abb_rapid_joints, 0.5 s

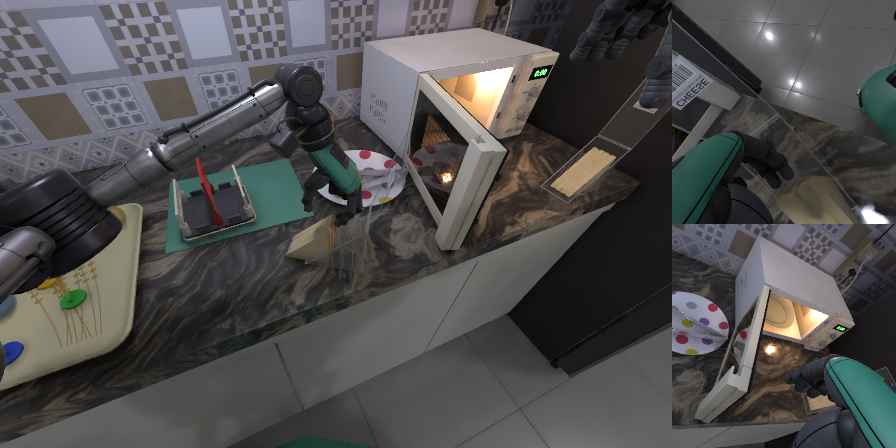R joints -2 132 36 115 113 -65 48, 428 -204 396, 0 0 -100, 100 0 0, 96, tips 15 -12 123, 21 106 124, 4 106 125, -13 107 122, -28 104 102. L joints 71 32 -62 91 83 -92 -39, 478 92 124, 0 34 -94, 3 94 34, 46, tips 15 -17 124, 24 -78 126, 6 -77 125, -10 -40 66, -22 -39 60. Torso joints 318. Base. Head 8 43. Camera 106 12 485, 69 11 -72, 15 -99 -1
T_ROB_R: MoveAbsJ [-1.8,132.1,35.9,115.5,112.9,-65.4,47.9], vmax, fine, tool0;
T_ROB_R: g_MoveTo 96.0;
T_ROB_R: Set_thumb [14.9,-12.0,123.1];
T_ROB_R: Set_index [21.1,105.6,124.2];
T_ROB_R: Set_middle [3.9,106.3,125.3];
T_ROB_R: Set_ring [-12.6,106.7,121.6];
T_ROB_R: Set_little [-28.2,104.4,102.2];
T_ROB_L: MoveAbsJ [71.4,32.3,-62.0,90.5,82.6,-92.0,-38.8], vmax, fine, tool0;
T_ROB_L: g_MoveTo 45.7;
T_ROB_L: Set_thumb [15.3,-16.8,124.4];
T_ROB_L: Set_index [23.5,-77.6,125.5];
T_ROB_L: Set_middle [6.3,-77.4,125.2];
T_ROB_L: Set_ring [-9.8,-40.1,66.4];
T_ROB_L: Set_little [-21.6,-38.8,59.8];
Set_torso [317.6];
Set_base [0.0,0.0,0.0];
Set_head [8.5,42.8];

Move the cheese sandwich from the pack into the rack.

T_ROB_R: MoveAbsJ [-1.9,132.0,35.9,115.5,112.9,-65.4,47.9], vmax, fine, tool0;
T_ROB_L: MoveAbsJ [69.7,33.9,-65.1,91.5,81.2,-89.7,-39.6], vmax, fine, tool0;
T_ROB_L: g_MoveTo 45.9;
T_ROB_L: Set_thumb [15.4,-16.9,124.5];
T_ROB_L: Set_index [23.6,-76.9,125.5];
T_ROB_L: Set_middle [6.3,-76.8,125.2];
T_ROB_L: Set_ring [-9.9,-40.5,66.2];
T_ROB_L: Set_little [-21.4,-38.9,59.9];
